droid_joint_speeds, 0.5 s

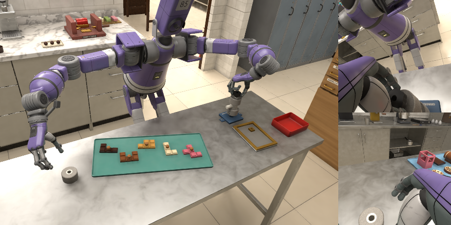R joints 109 88 -78 57 110 -50 11, 493 -668 94, 30 36 -88, 76 -65 0, 70, tips 15 4 124, 24 89 126, 7 89 125, -10 40 67. L joints 132 43 -93 74 132 -113 -109, 479 220 156, 0 0 -100, 87 50 0, 32, tips 16 -23 125, 24 -70 125, 6 -70 126, -10 -40 66. Torso joints 378. Base. Camera 1281 -691 833, -68 44 -58, 49 87 8

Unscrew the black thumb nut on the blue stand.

[-0.01, -0.01, -0.01, -0.03, 0.02, 0.00, -0.02, 0.27, 0.000, 0.000, 0.000, 0.000, 0.000, 0.000, 0.000, 0.000, 0.000, 0.000, 0.000, 0.000, 0.04, 0.44, 0.00, 0.41, 0.04, 0.78, 1.14, 0.87, 0.007, -0.071, -0.031, -0.005, 0.035, -0.012, 0.000, 0.043, -0.017, 0.000, 0.000, -0.009, 0.003, 0.000, 0.000, 0.000]
